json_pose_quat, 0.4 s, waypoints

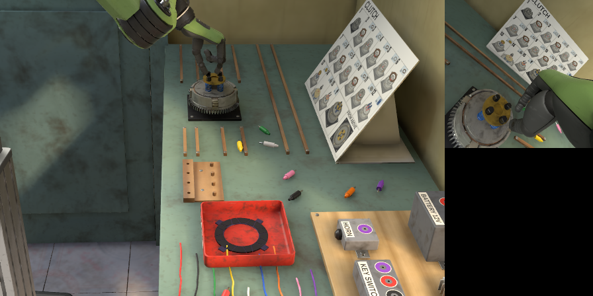R 339 -514 128, -13 -9 -99, 9 -99 8, 6, tips 15 31 124, 16 62 126, 6 43 74, -10 40 66. Base. Camera -1148 -604 814, 85 3 -53, 5 -100 3
{"arm": {"position": [0.339, -0.514, 0.128], "rotation": [0.041, 0.996, 0.045, -0.070], "gripper": 0.006, "thumb": [0.015, 0.031, 0.124], "index": [0.016, 0.062, 0.126], "middle": [0.006, 0.043, 0.074], "ring": [-0.010, 0.040, 0.066]}, "base": [0.000, 0.000, 0.000]}

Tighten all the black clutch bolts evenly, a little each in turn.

{"arm": {"position": [0.351, -0.535, 0.122], "rotation": [0.077, 0.942, 0.295, -0.141], "gripper": 0.007, "thumb": [0.015, 0.032, 0.125], "ring": [-0.010, 0.040, 0.065]}}
